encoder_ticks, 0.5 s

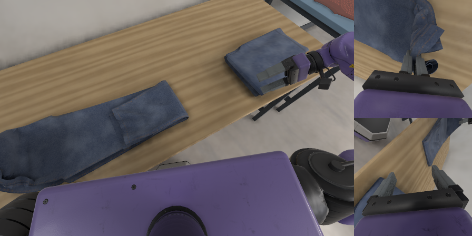R joints 64 101 109 105 -3 -97 26, 385 -365 922, 0 81 -58, 0 58 81, 94. L joints 122 123 83 110 -23 -146 71, 268 552 929, 10 -28 -96, -33 90 -30, 12. Torso joints 654. Base. Head -9 66. Camera 109 -9 1347, 40 -6 -91, -15 -99 0
2773,3192,3286,3247,2014,946,2345,94,3434,3451,2992,3299,1785,388,2858,12,654,0,0,2048,1950,2798

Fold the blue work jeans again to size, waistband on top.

2773,3192,3285,3247,2014,946,2344,94,3362,3419,3064,3350,1806,429,2904,7,655,0,0,2048,1950,2798
